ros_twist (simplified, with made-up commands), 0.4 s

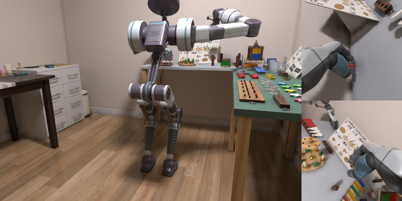R 728 -311 1057, 0 0 -100, 90 44 0, 24, tips 21 36 153, 34 80 154, 9 80 154. L 1041 207 840, 30 3 -95, -26 96 -5, 10, tips 21 -44 152, 34 -75 154, 9 -74 153. Base. Camera -1533 -490 1032, 91 33 -26, 33 -94 -2

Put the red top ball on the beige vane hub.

right_twist: {linear: {x: 0.000, y: 0.000, z: 0.000}, angular: {x: 0.00, y: 0.00, z: 0.00}}
right_gripper: {position: 0.025}
right_thumb: {thumb_x: 0.000, thumb_y: 0.000, thumb_z: 0.000}
right_index: {index_x: 0.000, index_y: 0.000, index_z: 0.000}
right_middle: {middle_x: 0.000, middle_y: 0.000, middle_z: 0.000}
left_twist: {linear: {x: 0.000, y: 0.000, z: 0.077}, angular: {x: 0.00, y: 0.00, z: 0.00}}
left_gripper: {position: 0.000}
left_thumb: {thumb_x: 0.000, thumb_y: 0.000, thumb_z: 0.000}
left_index: {index_x: 0.000, index_y: 0.000, index_z: 0.000}
left_middle: {middle_x: 0.000, middle_y: 0.000, middle_z: 0.000}
cmd_vel: {linear: {x: 0.000, y: 0.000}, angular: {z: 0.000}}
